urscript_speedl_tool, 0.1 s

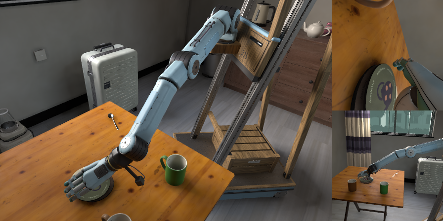R -230 689 485, -43 83 35, -67 -3 -74, 96, tips 16 -34 109, 21 127 110, 4 127 111, -13 128 107, -30 123 86. Camera 1338, 4 58 82, 100 -6 0

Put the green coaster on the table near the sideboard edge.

speedl(in_tool([0.000, 0.000, 0.000, 0.00, 0.00, 0.00]), a=5)
rq_move(0)
set_thumb([0.000, 0.000, 0.000])
set_index([0.000, 0.000, 0.000])
set_middle([0.000, 0.000, 0.000])
set_ring([0.000, 0.000, 0.000])
set_little([0.000, 0.000, 0.000])
